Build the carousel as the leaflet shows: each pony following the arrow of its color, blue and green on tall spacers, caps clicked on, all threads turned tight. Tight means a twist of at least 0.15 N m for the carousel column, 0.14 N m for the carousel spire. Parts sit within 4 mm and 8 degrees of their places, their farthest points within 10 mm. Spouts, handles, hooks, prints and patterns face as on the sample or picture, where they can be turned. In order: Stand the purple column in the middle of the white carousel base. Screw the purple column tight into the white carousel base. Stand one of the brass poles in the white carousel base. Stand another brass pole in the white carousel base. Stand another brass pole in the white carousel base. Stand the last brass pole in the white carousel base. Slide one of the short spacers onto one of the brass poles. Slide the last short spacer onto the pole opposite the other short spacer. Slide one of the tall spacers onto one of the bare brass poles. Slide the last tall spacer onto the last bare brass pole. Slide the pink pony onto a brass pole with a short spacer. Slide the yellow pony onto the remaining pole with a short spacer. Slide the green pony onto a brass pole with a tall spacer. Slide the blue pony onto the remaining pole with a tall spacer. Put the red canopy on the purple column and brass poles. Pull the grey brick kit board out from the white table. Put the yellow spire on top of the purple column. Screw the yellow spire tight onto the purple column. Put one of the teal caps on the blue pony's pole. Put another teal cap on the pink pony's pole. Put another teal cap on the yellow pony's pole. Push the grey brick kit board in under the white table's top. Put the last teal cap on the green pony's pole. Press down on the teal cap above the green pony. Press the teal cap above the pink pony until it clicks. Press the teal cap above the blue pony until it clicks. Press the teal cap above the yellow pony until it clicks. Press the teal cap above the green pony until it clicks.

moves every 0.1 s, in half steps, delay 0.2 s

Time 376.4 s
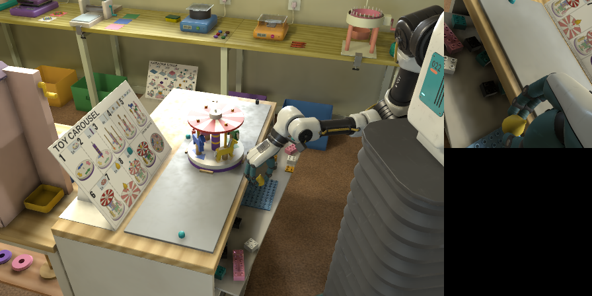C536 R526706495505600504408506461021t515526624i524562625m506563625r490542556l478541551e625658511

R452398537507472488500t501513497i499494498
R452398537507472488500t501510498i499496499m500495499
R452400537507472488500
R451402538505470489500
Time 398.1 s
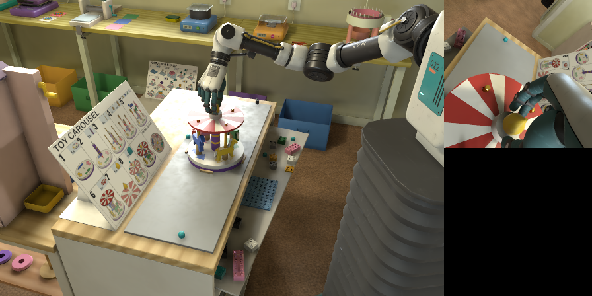C536 R493667534499600500473500404034t515522624i524571626m506571625r490540566l479539560e568626529

hold
R506496501
hold
hold
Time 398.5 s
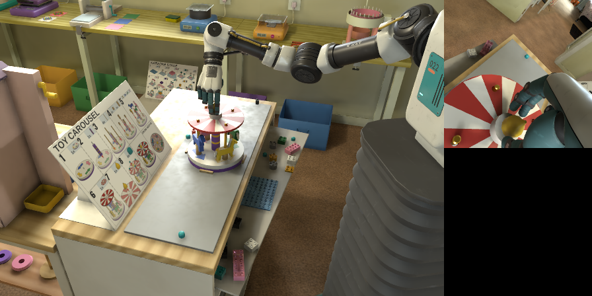C536 R493667534500600500488500401034t515522624i524571626m506571625r490540566l479539560e565625526

R499496496t500505500i500493500m500495500
R499496496500504500500
R501496497500522500500t500505500i500493500m500495500
R504496499500544500500t500499500i500493500m500495500
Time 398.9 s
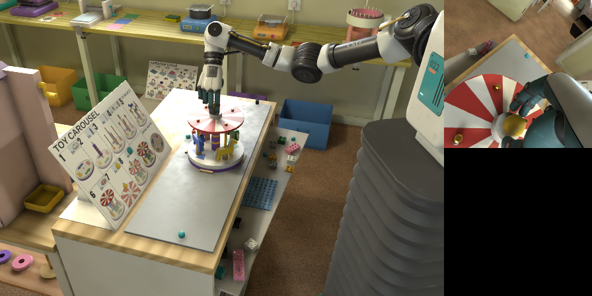C536 R493667534500600500488500401029t515524624i524568626m506569625r490540566l479539560e564625526

R506496501501570502500i500493500m500495500
R504496499501588502500t500499500i500498499m500495500
R503496501500592500500t500502500i499495499m500499500
R501496502498590501500t501507499i499494498m500498499r500500499l500500499
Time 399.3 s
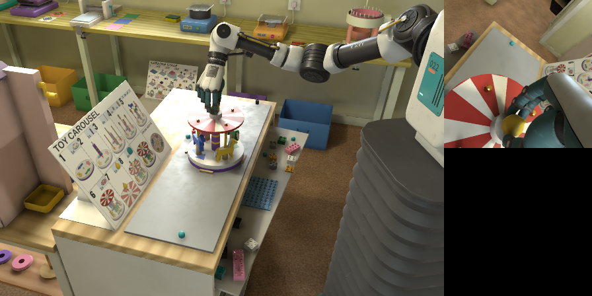C536 R493667534500600501452501412024t515524625i525562627m506564626r490540566l479539560e580628536

R500498500498586501500t501511498i498492498m500495498r500500497l501500497
R500496500501584502500t501512497i498491497m500494497
R500496500501584502500m500493497r500500497l501501497
R500496500501588502500r500500497l501500497
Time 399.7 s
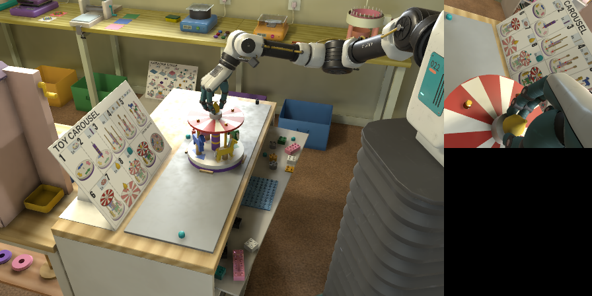C536 R493667533501600500409501458020t515527624i524561626m506564626r490540565l479539558e594628543

R501496502500596500500r500500497
R501496502500604500500r500500497l500500498
R501496502502606499500r500500497l500500498
R504496502502608499500
